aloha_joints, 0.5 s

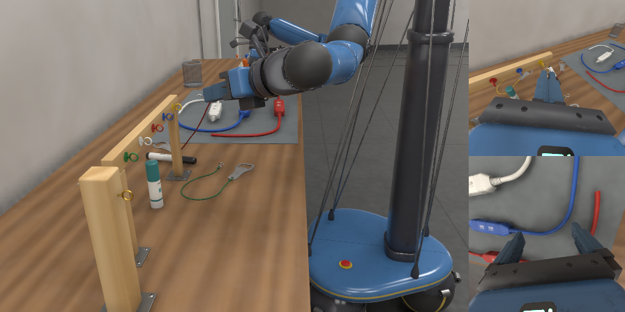R joints -24 5 110 11 -100 -169, 455 -4 51, 15 27 -95, 29 -93 -22, 94. L joints 80 39 62 73 -107 85, 369 693 204, 86 -39 -33, -46 -87 -17, 4. Torso joints 705. Base. Camera 117 1437 409, 25 -88 -40, -97 -26 -5
[1.399, 0.673, 1.078, 1.275, -1.872, 1.478, 0.04, -0.416, 0.092, 1.923, 0.192, -1.752, -2.945, 1.00, 0.705, 0.000, 0.000, 0.000]

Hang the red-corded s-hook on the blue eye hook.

[1.384, 0.853, 0.617, 1.229, -1.732, 1.209, 0.00, -0.416, 0.091, 1.924, 0.192, -1.752, -2.945, 1.00, 0.705, 0.000, 0.000, 0.000]
